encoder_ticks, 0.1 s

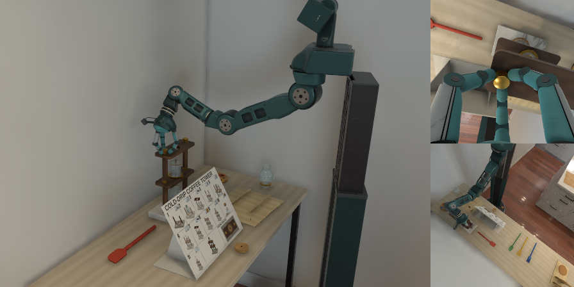R joints 18 55 59 39 -100 116, 643 -114 331, 0 0 -100, -54 -84 0, 24, tips 0 -21 151, 17 10 151, -18 10 151. Torso joints 756. Base. Camera 153 1765 1094, 13 -93 -35, -99 -15 3
2255,2676,2724,2493,908,3372,24,0,-21,151,17,10,151,-18,10,151,756,0,0,2048

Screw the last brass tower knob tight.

2257,2733,2600,2523,841,3186,20,0,-19,151,12,7,150,-14,8,150,756,0,0,2048
